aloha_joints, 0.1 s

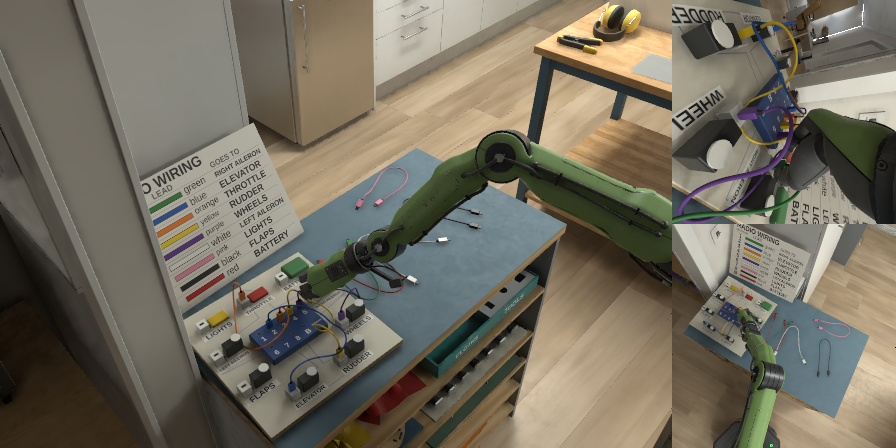R joints -55 120 76 -14 89, 548 -644 937, 13 -64 -75, 99 17 3, 6, tips 14 33 124, 15 64 125, 6 44 71, -10 40 66. Torso joints 668. Base. Camera 897 233 1941, -32 -68 -66, -89 46 -4
[-0.968, 2.101, 1.324, -0.252, 1.551, 0.06, 0.014, 0.033, 0.124, 0.015, 0.064, 0.125, 0.006, 0.044, 0.071, -0.010, 0.040, 0.066, 0.668, 0.000, 0.000, 0.000]

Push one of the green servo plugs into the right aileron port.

[-0.967, 2.099, 1.326, -0.253, 1.550, 0.14, 0.017, 0.026, 0.125, 0.014, 0.065, 0.125, 0.006, 0.044, 0.073, -0.010, 0.041, 0.066, 0.668, 0.000, 0.000, 0.000]
